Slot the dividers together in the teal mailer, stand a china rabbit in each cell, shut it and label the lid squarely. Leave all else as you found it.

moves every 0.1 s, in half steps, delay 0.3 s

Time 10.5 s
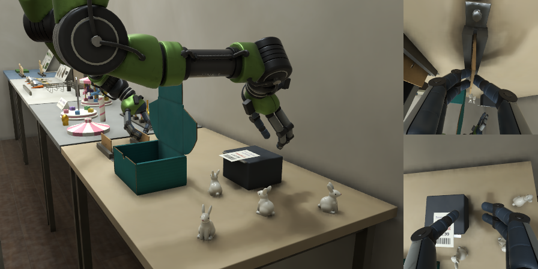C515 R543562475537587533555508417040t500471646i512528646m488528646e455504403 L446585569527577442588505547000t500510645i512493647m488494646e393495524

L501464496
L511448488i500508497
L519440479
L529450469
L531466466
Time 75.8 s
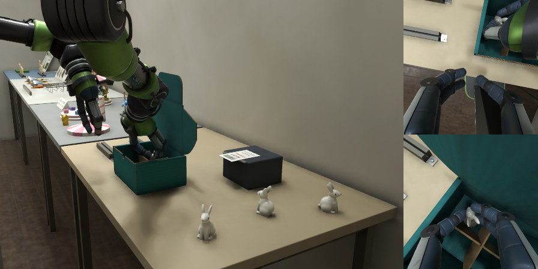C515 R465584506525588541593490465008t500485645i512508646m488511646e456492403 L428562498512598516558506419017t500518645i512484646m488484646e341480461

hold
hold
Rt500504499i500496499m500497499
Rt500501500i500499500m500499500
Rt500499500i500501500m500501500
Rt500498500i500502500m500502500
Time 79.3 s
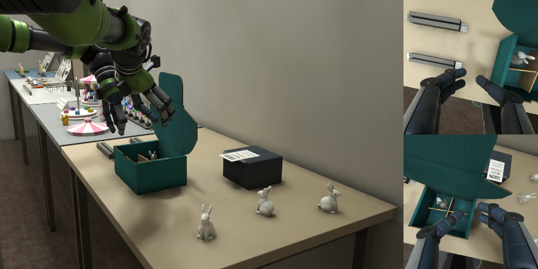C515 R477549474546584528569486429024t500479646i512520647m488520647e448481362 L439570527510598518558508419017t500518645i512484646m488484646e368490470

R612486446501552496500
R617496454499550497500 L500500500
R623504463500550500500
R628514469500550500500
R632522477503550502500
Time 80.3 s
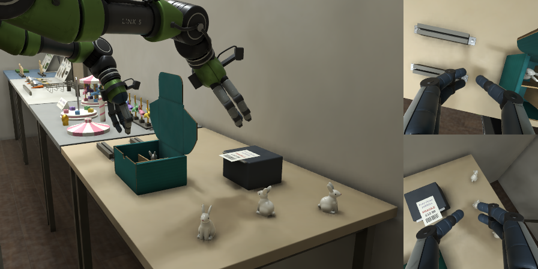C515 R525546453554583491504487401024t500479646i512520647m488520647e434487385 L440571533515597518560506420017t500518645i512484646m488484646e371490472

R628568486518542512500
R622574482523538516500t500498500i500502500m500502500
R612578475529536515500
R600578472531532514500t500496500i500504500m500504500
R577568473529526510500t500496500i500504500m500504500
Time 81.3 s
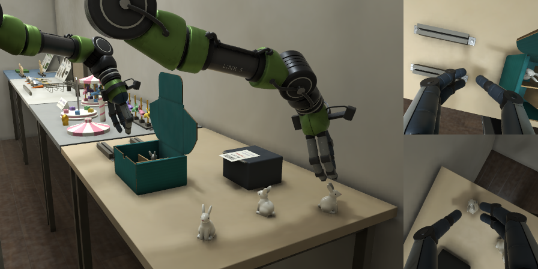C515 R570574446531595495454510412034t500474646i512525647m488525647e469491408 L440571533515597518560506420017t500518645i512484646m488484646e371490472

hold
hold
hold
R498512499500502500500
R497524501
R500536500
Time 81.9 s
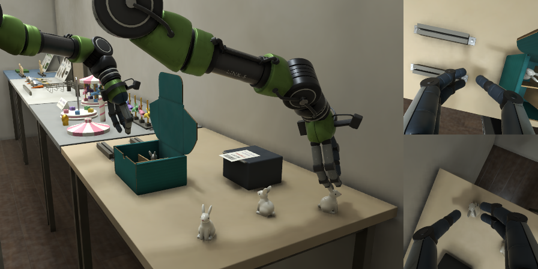C515 R571575446531595496453512413034t500473646i512525647m488525647e469491408 L440571533515597518560506420017t500518645i512484646m488484646e371490472

R503540499502502501500t500505500i500495500m500496500
R504538498i500494500m500495500
R504532498t500506500m500495500
R501522498t500506500i500494500m500495500
R500510500t500506500i500494500m500495500
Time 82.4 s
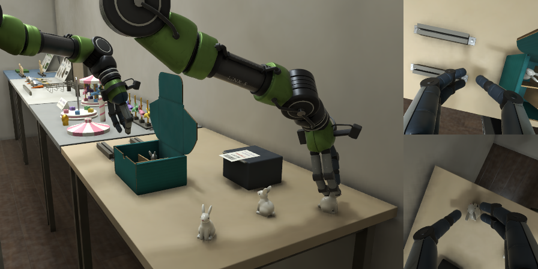C515 R571582446531595496452512413029t500477646i512522647m488523647e473490409 L440571533515597518560506420017t500518645i512484646m488484646e371490472

Rt500506500i500494500m500495500
Rt500506500i500494500m500495500
Rt500506500i500494500m500495500
Rt500506500i500494500m500495500
Rt500502499i500498499m500498499
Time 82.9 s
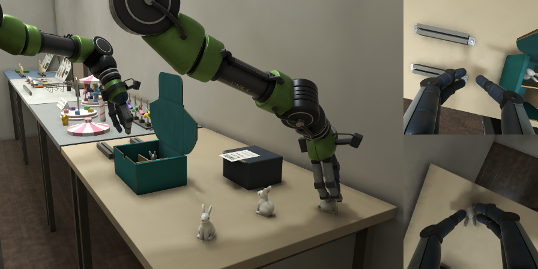C515 R572585446531595496452512413013t500485646i512514647m488516647e476489410 L440571533515597518560506420017t500518645i512484646m488484646e371490472

Rt500505497i500496498m500496498
Rt500508495i500493496m500494497
Rt500510496
Rt500509497i500493497m500494498
Rt500508497
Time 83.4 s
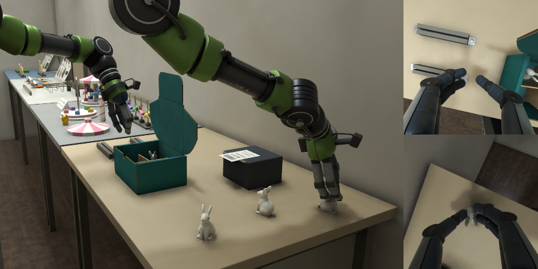C515 R572585446531595496452512413009t500487645i512512647m488514646e476489410 L440571533515597518560506420017t500518645i512484646m488484646e371490472

R498490499i500492497
R498476499
R488456504496494502500
R466438511491486506500
R436428519485476511500
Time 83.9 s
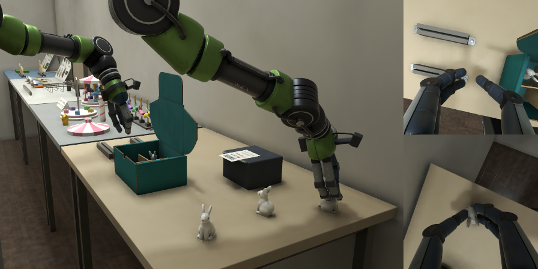C515 R572584446531595496452512413008t500488645i512512647m488514646e475490410 L440571533515597518560506420017t500518645i512484646m488484646e371490472

R408428524483470515500
R390430526481464514500
R381434525481462514500
R375436523482462512500
R373438522483460510500
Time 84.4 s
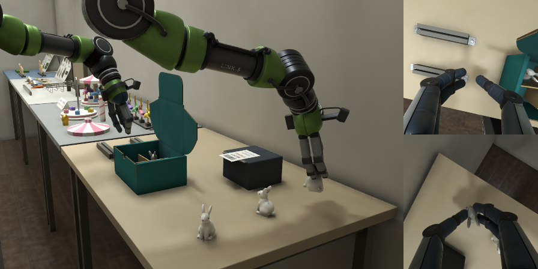C515 R559570450525596492466501406008t500488645i512512647m488514646e462491406 L440571533515597518560506420017t500518645i512484646m488484646e371490472

R372442521484460509500
R370444520485458507500
R368448519489456505500
R368450519491454503500
R367454520493454503500
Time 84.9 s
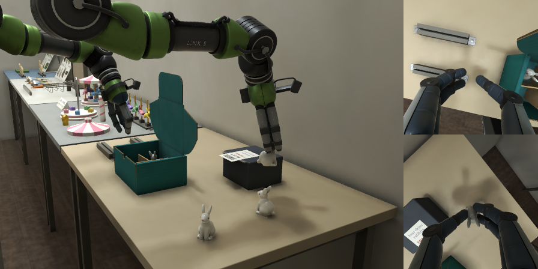C515 R533558454522597486494487401008t500488645i512512647m488514646e447491398 L440571533515597518560506420017t500518645i512484646m488484646e371490472

R366456522496452502500
R368464523499452502500
R368470526503450502500
R372480531506450502500
R376488539509450504500
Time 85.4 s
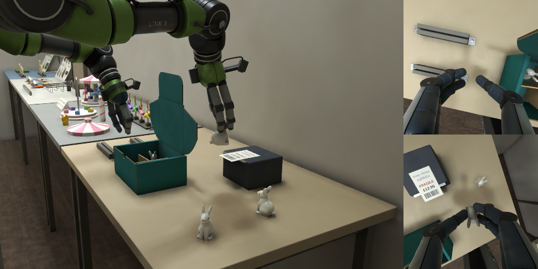C515 R506548459525596489527482405008t500488645i512512647m488514646e438488384 L440571533515597518560506420017t500518645i512484646m488484646e371490472

R379498548513452506500
R383508558514452507500
R387520568516454509500
R393530577518456510500
R398540588519458511500
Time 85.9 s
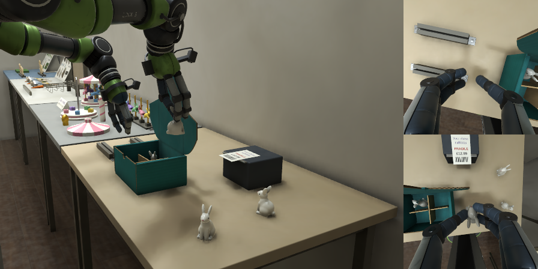C515 R480546467525597504558488419007t500488645i512512647m488514646e442485372 L440571533515597519560506420017t500518645i512484646m488484646e371490472

R407546596520462514500
R415552599518466512500
R426554600517470514500
R440552587515474513500
R455546569512480511500t500506498m500493498
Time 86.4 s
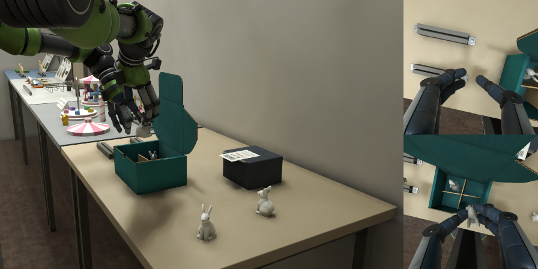C515 R460554485515597521579501438007t500488645i512512647m488514646e452488378 L440571533515597519560506420017t500518645i512484646m488484646e371490472

R472534544509486508500
R486518524
hold
hold
hold
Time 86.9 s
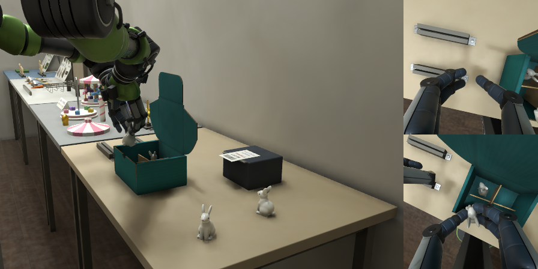C515 R451562499505595529586510450008t500488645i512512647m488514647e454491390 L440571533515597518560506420017t500518645i512484646m488484646e371490472

R501522498498500499500
R501544498496500499500
R502564497494498498500
R501572498
R499574497497500498500
R499568497
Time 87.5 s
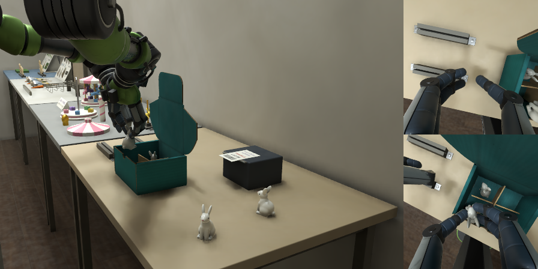C515 R451567499505596528586510451008t500488645i512512647m488514647e454491393 L440571533515597518560506420017t500518645i512484646m488484646e371490472

R499554497
R499540497
R500528500
R498522499
R498514499
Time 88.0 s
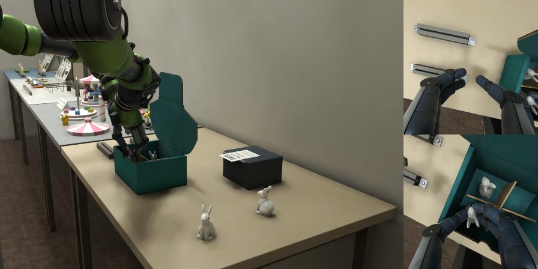C515 R451581499506596526587508451008t500488645i512512647m488514647e455492398 L440571533515597518560506420017t500518645i512484646m488484646e371490472

hold
R499502497
hold
hold
Rt500503499i500496499m500497499
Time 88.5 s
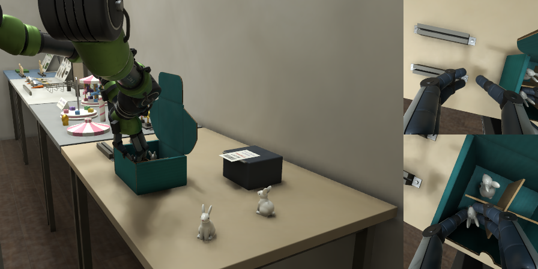C515 R451584499506596527587508451008t500488645i512512647m488514647e455492400 L440571533515597518560506420017t500518645i512484646m488484646e371490472

Rt500501500i500499500m500500501
Rt500499500i500502500m500502500
Rt500497500i500503500m500503500
Rt500497500i500504500m500504500
Rt500497500
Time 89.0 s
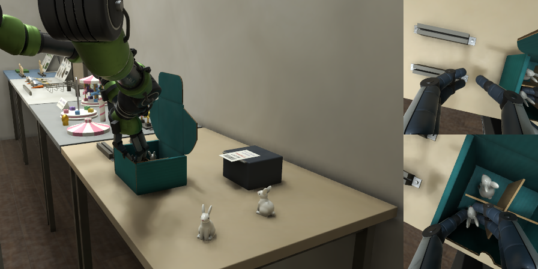C515 R451584499506596527587508451009t500487645i512513647m488514647e455492400 L440571533515597518560506420017t500518645i512484646m488484646e371490472

Rm500501500
Rt500498500
R498494499t500496500i500502500m500501500
R498486499t500495500
R498478499t500494500i500503500m500503500
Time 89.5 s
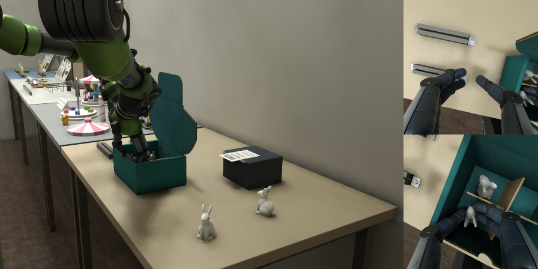C515 R451584499506596527587508451016t500484645i512517647m488517647e455492400 L440571533515597518560506420017t500518645i512484646m488484646e371490472

R498474499t500495500
R499462497t500498500
R499446497t500501500i500501499
R501434496500504500500
R500436493499514497500
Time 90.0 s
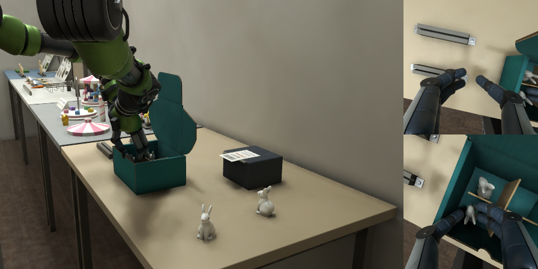C515 R451581499506596527587508451025t500477645i512520647m488520647e455492398 L440571533515597518560506420017t500518645i512484646m488484646e371490472

R505446479500526493500
R512454465501536491500
R522460447500542490500
R529460433498546492500
R536458423497546491500
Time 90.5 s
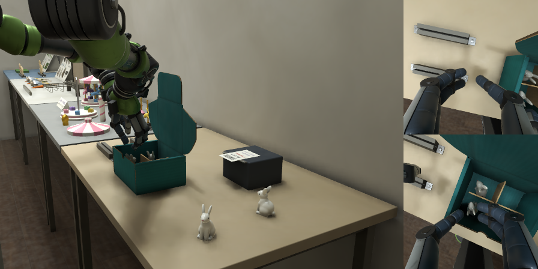C515 R452569497511596526582506443024t500478645i512520646m488520647e455491389 L440571533515597518560506420017t500518645i512484646m488484646e371490472

R544456419497548491500
R551456419496548492500
R557458418495548494500
R563460419493548493500
R568462423492548494500
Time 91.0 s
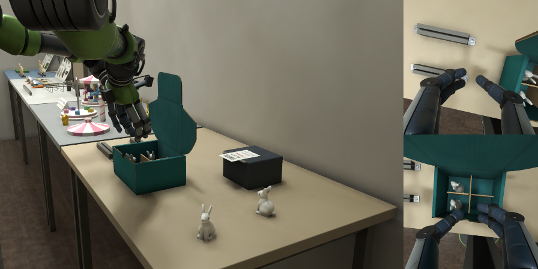C515 R460561483524595518560500420024t500478645i512520646m488520647e455487373 L440571533515597518560506420017t500518645i512484646m488484646e371490472

R573466426492548494500
R579472431492548497500
R583480436491548499500
R589486442493548500500
R592494447492548502500
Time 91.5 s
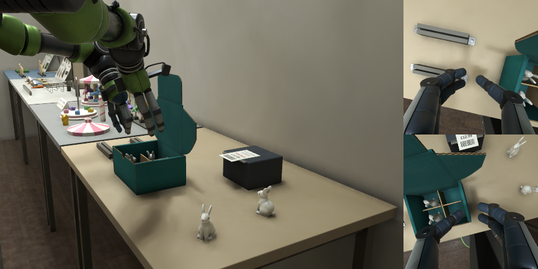C515 R473553466531595504529495404024t500478645i512520646m488520647e449482363 L440571533515597518560506420017t500518645i512484646m488484646e371490472

R598502453492548502500
R603512459492548504500
R607522464494548505500
R611534470494548508500
R613544473494548508500
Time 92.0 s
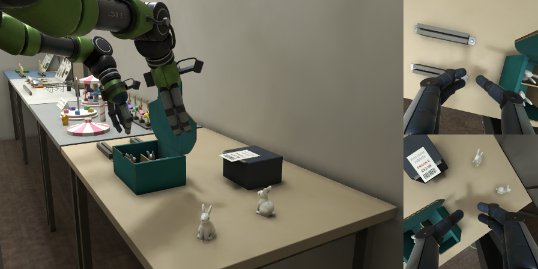C515 R492551454528595488495489401024t500478645i512520646m488520647e436483369 L440571533515597519560506420017t500518645i512484646m488484646e371490472

R612554478496548509500
R610564481498546511500
R603570484500546510500t500498500i500503500m500503500
R597574486502546511500
R581568488502544511500t500495500i500505500m500505500
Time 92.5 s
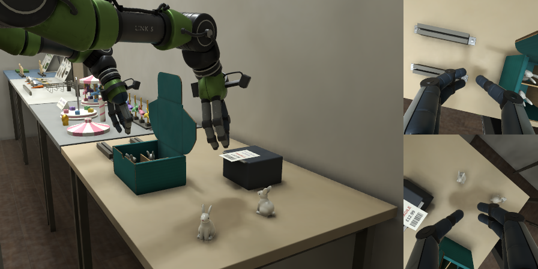C515 R515559448515596477462484409024t500478645i512520646m488520647e439489389 L440571533515597518560506420017t500518645i512484646m488484646e371490472

R559556492503538509500
R533538494503528507500
R515520496502516504500
hold
hold
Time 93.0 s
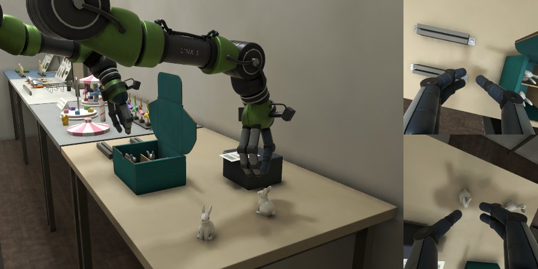C515 R532573446499597476437481424034t500474645i512525646m488525647e452492401 L440571533515597518560506420017t500518645i512484646m488484646e371490472

hold
hold
R498512499501502498500
R497526498
R496538495
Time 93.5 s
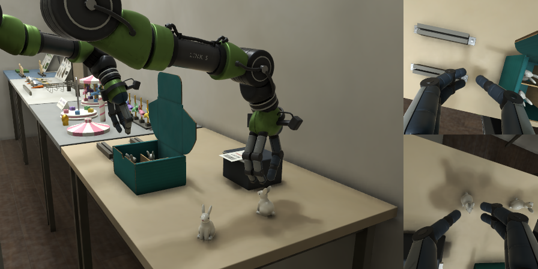C515 R533575445497597477434481427035t500473645i512525646m488525647e453492402 L440571533515597518560506420017t500518645i512484646m488484646e371490472

R495540494500502500500t500504500i500496500m500495500
R496538495t500505500m500494500
R496532495t500505500i500496500
R498520496t500505500i500496500m500494500
R499510497t500505500i500496500m500494500
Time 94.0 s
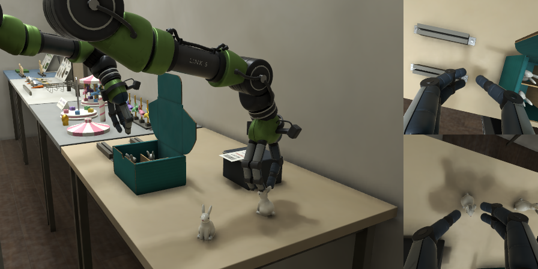C515 R533581445497597477433481428032t500475645i512524646m488524647e455492403 L440571533515597518560506420017t500518645i512484646m488484646e371490472

Rt500505500i500496500m500494500
R498500499t500505500i500496500m500494500
Rt500505500i500496500m500494500
Rt500505500i500496500m500494500
Rt500501500i500496500m500499499
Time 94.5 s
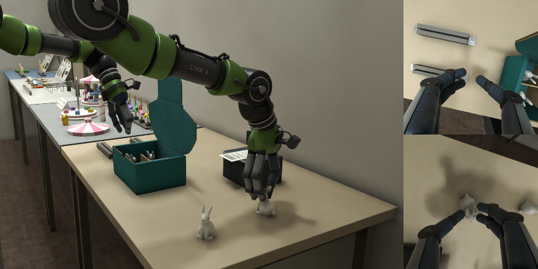C515 R533585444497597477433481429017t500482645i512518646m488515647e455492403 L440571533515597518560506420017t500518645i512484646m488484646e371490472

Rt500499500i500496500
Ri500496500
Ri500495500
Ri500495500
Rt500503499i500499500
